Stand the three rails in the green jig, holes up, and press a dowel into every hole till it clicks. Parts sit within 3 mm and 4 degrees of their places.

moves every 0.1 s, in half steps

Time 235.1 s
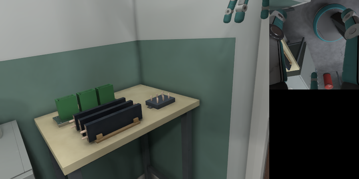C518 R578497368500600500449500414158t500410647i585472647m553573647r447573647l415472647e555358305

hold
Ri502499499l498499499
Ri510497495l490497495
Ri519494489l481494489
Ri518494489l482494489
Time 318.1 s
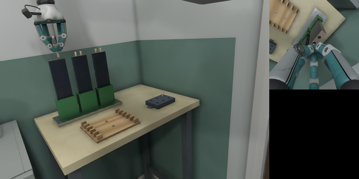C518 R425507431500600500467500594002t500492647i508498648m506508646r494508647l492498647e486403360

R504510502
R504514502i475508480m487483486r513482485
R502512501
R501512498
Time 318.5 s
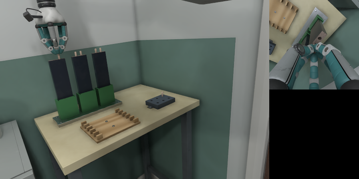C518 R425510431500600500467500594002t500492647i508497647m505508646r494508647l492498647e485405360

R501512498
hold
R504508497
hold
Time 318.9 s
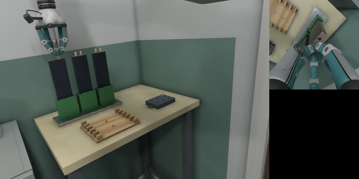C518 R425511431500600500467500594002t500492646i508498647m505508646r494508647l492498647e485405361

hold
R504518497t500520486i470510475m484479481r517477480l530507475
R504528497t500531475i458513455m476468463r525466461l542512456
R504534497t500536466i453515440m473463449r528461447l546514441
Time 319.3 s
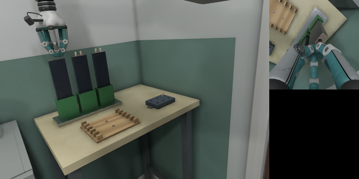C518 R425512431500600500467500594001t500493646i508498647m505508646r494508647l492498647e485406361

R506538496t500536465i453515439m473463448r528461446l546513441
R507544494t500536465i454515442m473462446r529461444l546513443
R506546496
R506542496
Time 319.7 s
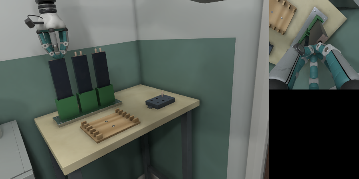C518 R425514431499600501467498594001t500494645i507498646m505508645r494507646l492499646e484407361

R507542494
hold
hold
R506528496t500529476i461512460m477467463r525467461l540511460
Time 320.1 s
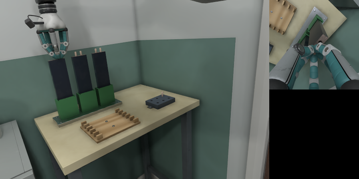C518 R425514431499600502467498594001t500494645i507499646m505508645r493507646l492499646e484407361

R504514497t500511493i484505489m491487490r510486489l516505489
R503504499t500499500i499500500m500499500r501500500l501500500
R503492499i500500499m500501500r500500499l500500499
R505468498t500500499i500500499r500500499l500500499
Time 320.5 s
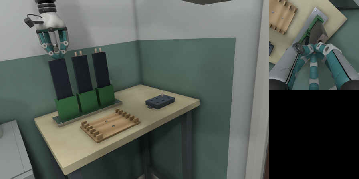C518 R425513431500600500467500594006t500491646i509497648m506510647r492509648l490498647e485407361

R513446500t500500499m500500499r500500499l500500499
R549450509t500498499i501499499m501501499r499501499l499500499
R586478520t500494500i507497499m504505499r497505499l494498499
R605504525t500490501i510497500m506507500r496507500l491496500
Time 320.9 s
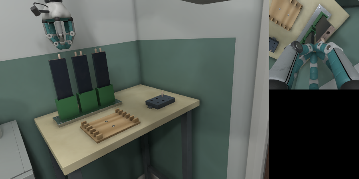C518 R434506433500600500467500594010t500489645i511497646m507512646r491511646l487497646e490399360

R609516527i508497500
R609522527i505498501m503503501
R609526527t500498500l498499500
R607530526
